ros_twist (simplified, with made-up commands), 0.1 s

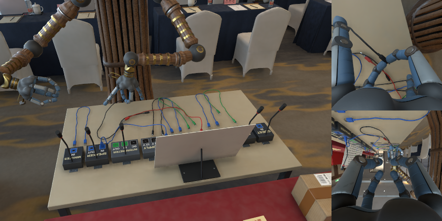R 534 -417 220, -1 90 -44, -71 31 64, 38, tips 0 -29 179, 29 0 179, 0 29 179, -28 0 179. L 456 -52 75, 0 -21 -98, -93 -37 8, 4, tips 0 11 160, 129 0 171, 1 -13 160, -121 0 175. Base. Camera 1773 -47 965, -79 15 -60, 19 98 0

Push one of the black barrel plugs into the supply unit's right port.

right_twist: {linear: {x: -0.011, y: 0.201, z: -0.015}, angular: {x: 0.35, y: 0.01, z: 0.00}}
right_gripper: {position: 0.038}
right_thumb: {thumb_x: 0.000, thumb_y: 0.000, thumb_z: 0.000}
right_index: {index_x: 0.000, index_y: 0.000, index_z: 0.000}
right_middle: {middle_x: 0.000, middle_y: 0.000, middle_z: 0.000}
right_ring: {ring_x: 0.000, ring_y: 0.000, ring_z: 0.000}
left_twist: {linear: {x: 0.083, y: -0.077, z: 0.125}, angular: {x: -0.46, y: -0.12, z: -0.43}}
left_gripper: {position: 0.000}
left_thumb: {thumb_x: 0.000, thumb_y: 0.000, thumb_z: 0.000}
left_index: {index_x: 0.013, index_y: 0.000, index_z: -0.010}
left_middle: {middle_x: 0.000, middle_y: 0.000, middle_z: 0.000}
left_ring: {ring_x: 0.000, ring_y: 0.000, ring_z: 0.000}
cmd_vel: {linear: {x: 0.000, y: 0.000}, angular: {z: 0.00}}
